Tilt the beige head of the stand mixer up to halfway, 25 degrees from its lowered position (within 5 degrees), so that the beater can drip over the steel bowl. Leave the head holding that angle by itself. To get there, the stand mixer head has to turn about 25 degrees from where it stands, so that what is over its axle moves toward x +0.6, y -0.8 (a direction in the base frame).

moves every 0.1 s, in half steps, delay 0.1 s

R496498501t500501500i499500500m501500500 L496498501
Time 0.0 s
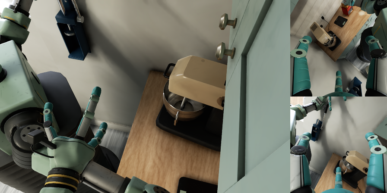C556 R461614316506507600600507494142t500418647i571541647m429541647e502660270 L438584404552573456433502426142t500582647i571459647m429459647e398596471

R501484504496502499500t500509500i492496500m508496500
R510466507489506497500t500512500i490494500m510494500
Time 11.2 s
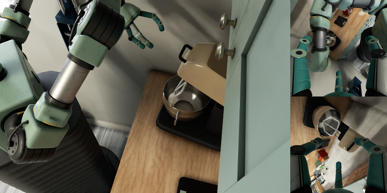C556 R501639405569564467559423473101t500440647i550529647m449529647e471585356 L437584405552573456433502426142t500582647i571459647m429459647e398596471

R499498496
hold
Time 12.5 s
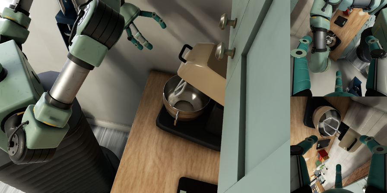C556 R501639405569565467559424473118t500433647i558534647m443533647e471585357 L437584405552573456433502426142t500582647i571459647m429459647e398596471

hold
hold
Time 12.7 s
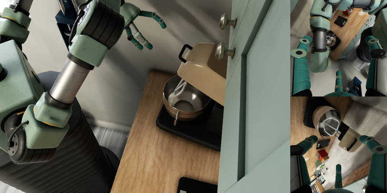C556 R501639405569565467559424473118t500433647i558534647m443533647e471585357 L437584405552573456433502426142t500582647i571459647m429459647e398596471

hold
hold
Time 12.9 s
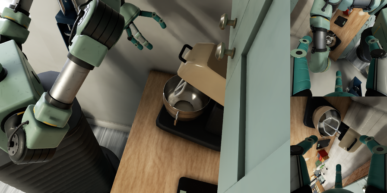C556 R501639405569565467559424473118t500433647i558534647m443533647e471585356 L437584405552573456433502426142t500582647i571459647m429459647e398596471

done
